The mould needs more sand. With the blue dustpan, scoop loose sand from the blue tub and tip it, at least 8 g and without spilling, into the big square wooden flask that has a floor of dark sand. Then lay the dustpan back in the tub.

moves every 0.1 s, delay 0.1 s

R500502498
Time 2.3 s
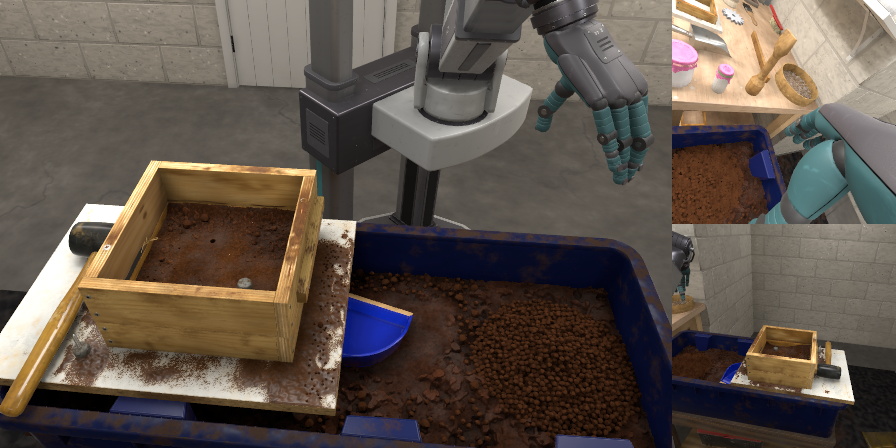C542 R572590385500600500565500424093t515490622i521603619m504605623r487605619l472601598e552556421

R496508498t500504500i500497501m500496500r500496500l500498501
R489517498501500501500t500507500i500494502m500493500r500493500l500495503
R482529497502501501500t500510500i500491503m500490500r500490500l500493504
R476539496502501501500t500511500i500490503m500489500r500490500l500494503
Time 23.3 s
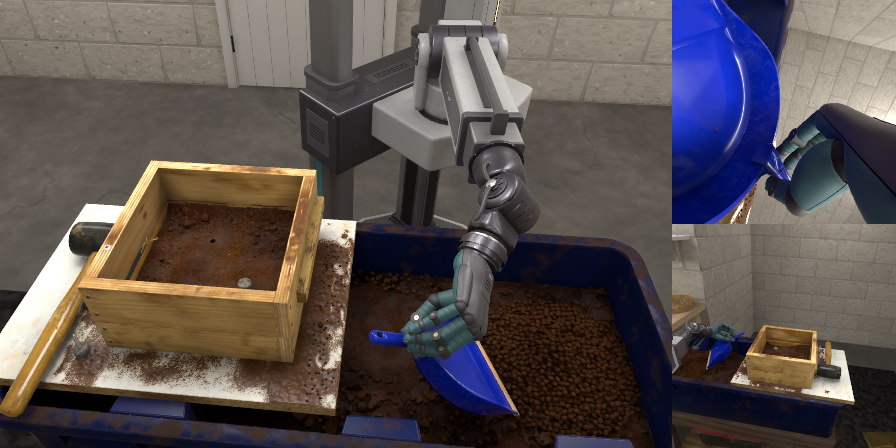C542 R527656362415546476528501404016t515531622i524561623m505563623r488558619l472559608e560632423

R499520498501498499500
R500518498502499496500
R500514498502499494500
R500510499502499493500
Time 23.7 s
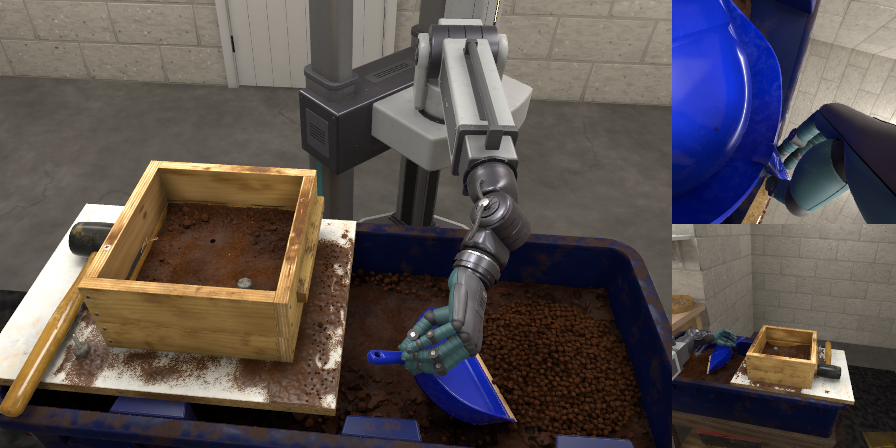C542 R526664362417549474530502405016t515531622i524561623m505563623r488558619l472559608e558636423

R500509499502500492500t506534483i496479492m500489495
R501509499502501492500
R504510500502500493500
R505510500502500493500i500479493
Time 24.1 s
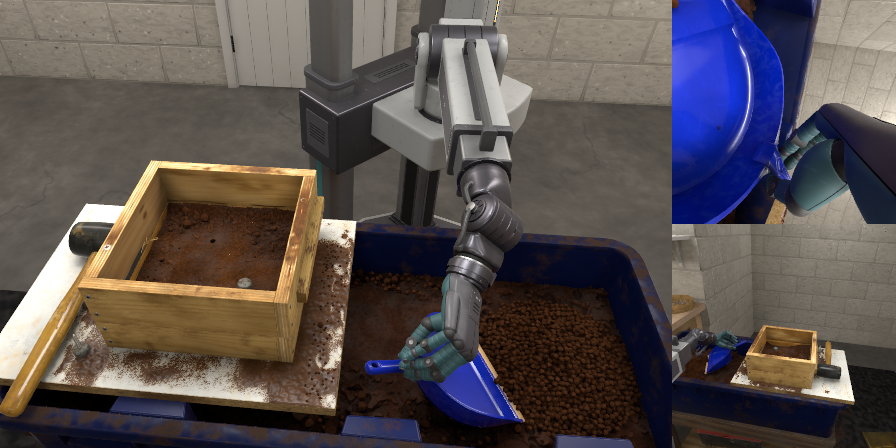C542 R527668362423559476531501405016t515531622i519562622m504563623r488558619l472559608e556636422

R505511500502500492500
R504511500502500492500
R501510499502500492500
R497508498502500491500
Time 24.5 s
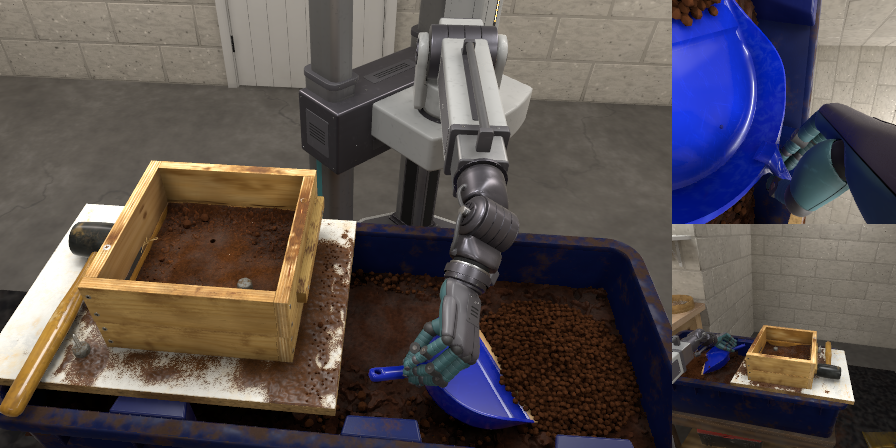C542 R529672362430568478531501405016t515531622i519563623m504563623r488558619l472559608e554636422

R492506497503500489500
R488504496504500487500
R488502496504500487500
R490500496503501486500
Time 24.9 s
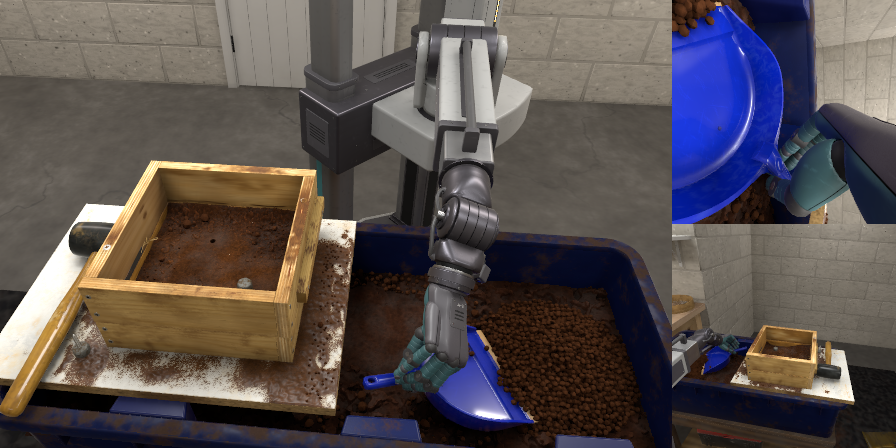C542 R525675362443580481531500405016t515531622i519563623m504562622r488558619l472559608e545633418

R493499497503501486500t504533483m501490496
R494497497504500486500
R496496498504500486500
R497496498503500486500
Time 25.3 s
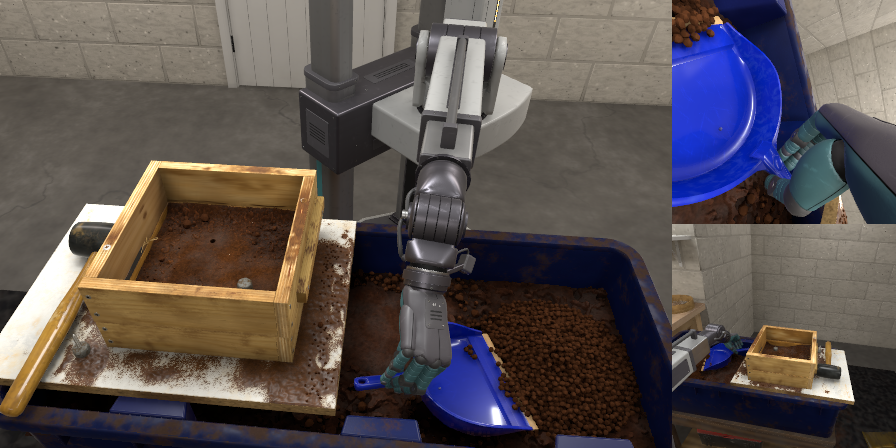C542 R523674361460591486531499405016t516532622i519563623m504562622r488557619l472559608e535628415

R497497498502500489500t502532484
R498498498502500492500
R499500499502500495500
R499501499
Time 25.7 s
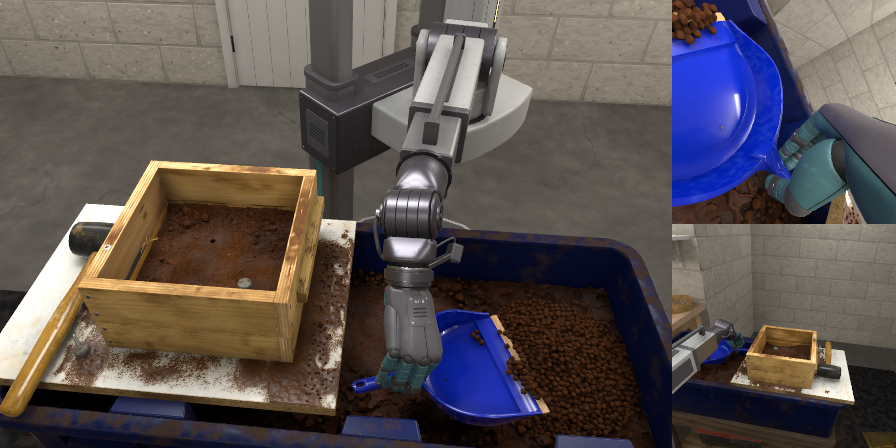C542 R523672361474596490531498405016t516532622i519563623m504562622r488557619l472559608e530626413

R500502499500500499500
R500502499
hold
hold
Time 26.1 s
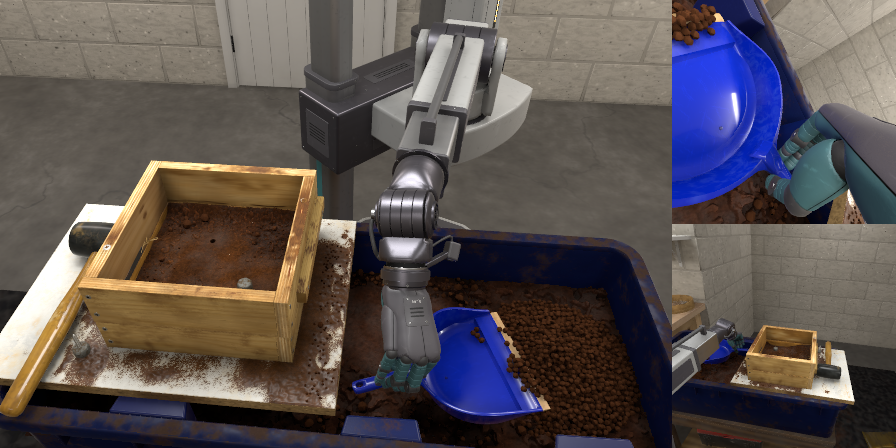C542 R523672361475596490531498405016t516532622i519563623m504562622r488557619l472559608e529626413

hold
Rt501532485i501477493m500491497
hold
hold
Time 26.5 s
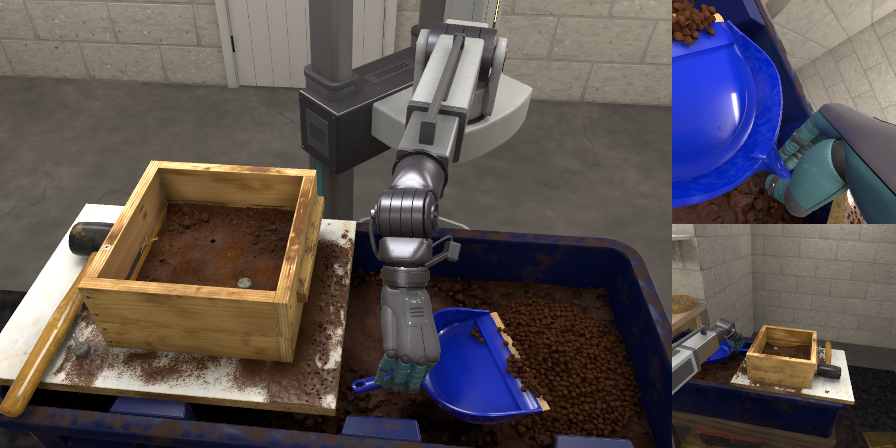C542 R523672361475596490531498405016t515532622i519563623m504562622r488558619l472559608e529626413

hold
Rt505533483i501480493m501490496r500499500
Rr500495498
hold
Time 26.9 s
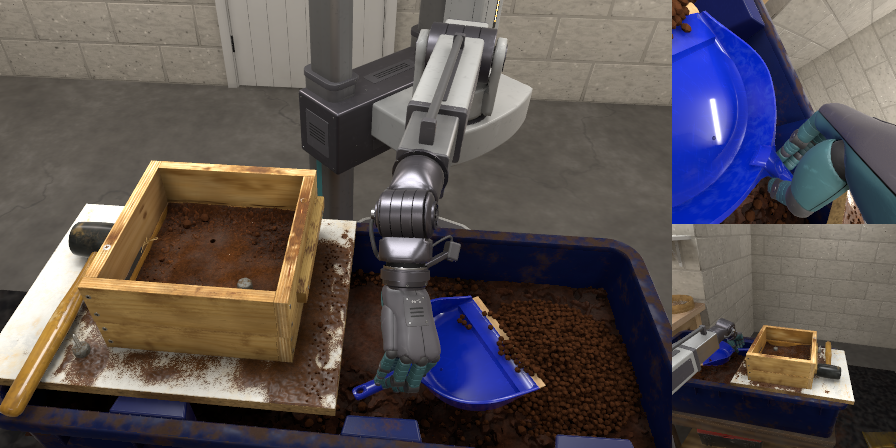C542 R523672361475596490531498405016t512531622i522561622m504563623r488558620l472559608e529626413

hold
Rt507535483i497482494
hold
hold
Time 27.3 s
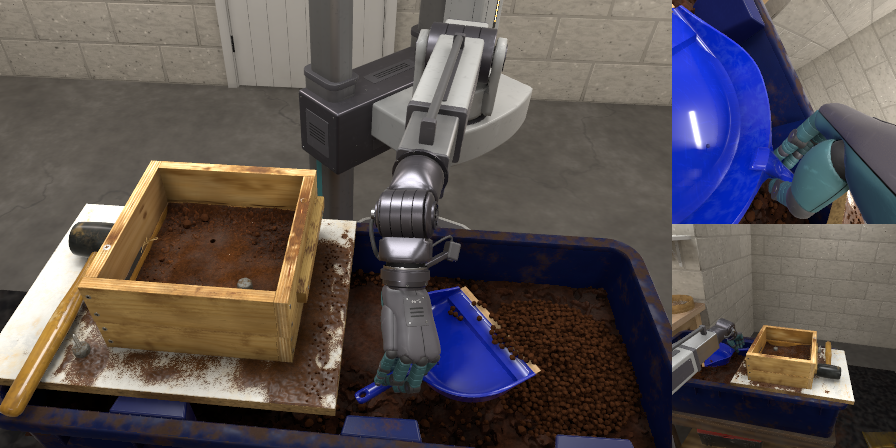C542 R523672361475596490531498405016t511530622i523560622m505563623r488553618l472559608e529626413

Rt509534483
hold
hold
hold
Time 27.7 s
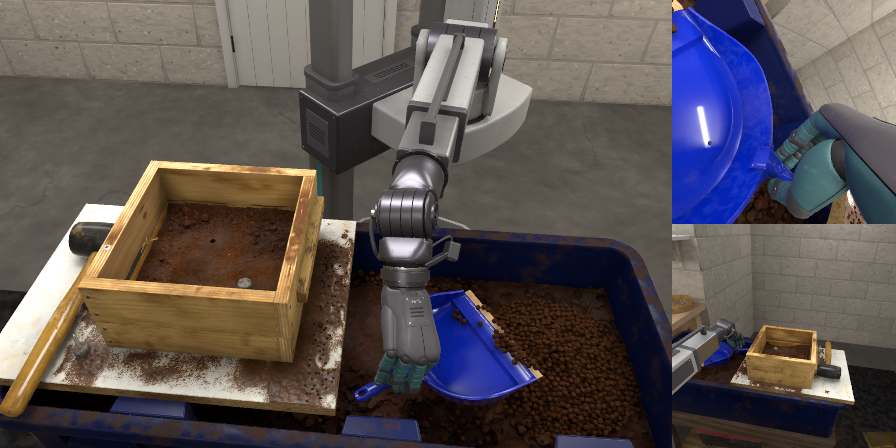C542 R523672361475596490531498405016t512530622i522560622m505563623r488553617l472559608e529626413

Rt509535483r500501501
hold
hold
hold
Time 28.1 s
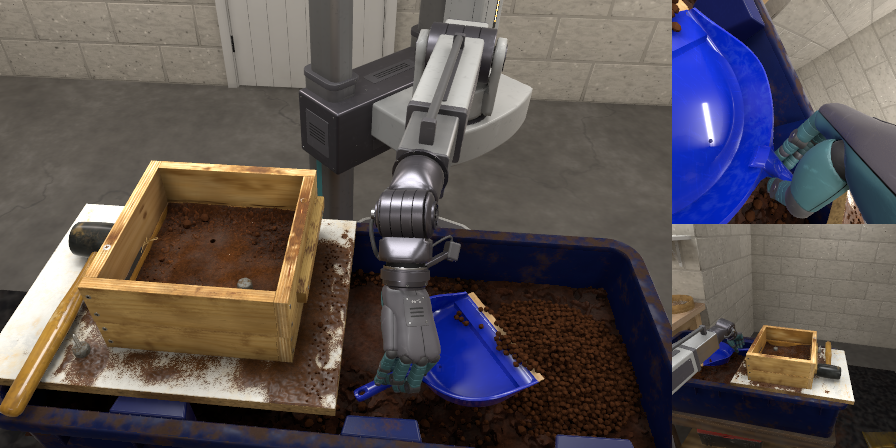C542 R523672361475596490531498405016t513530622i522560622m505563623r488553618l472559608e529626413

hold
hold
hold
R500499499t509535482
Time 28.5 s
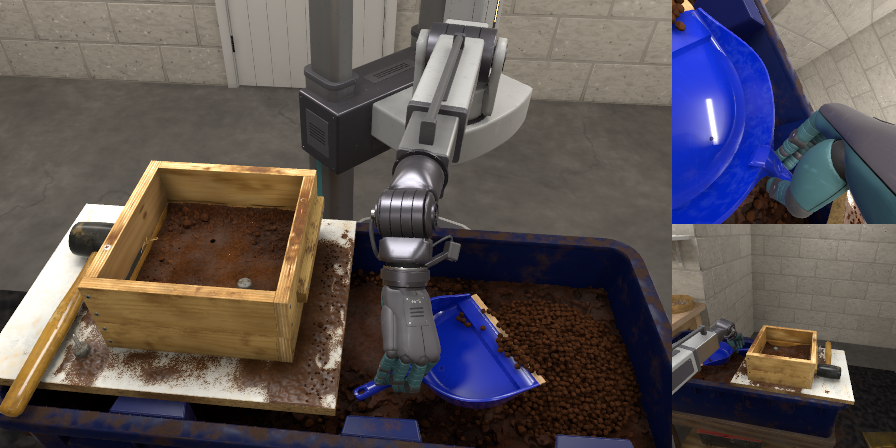C542 R523672361475596490531498405016t514530622i522560622m505563623r488553618l472559608e529626413

R504490501501501498500
R507479504501502496500
R504466508501503495500
R499456511502504494500
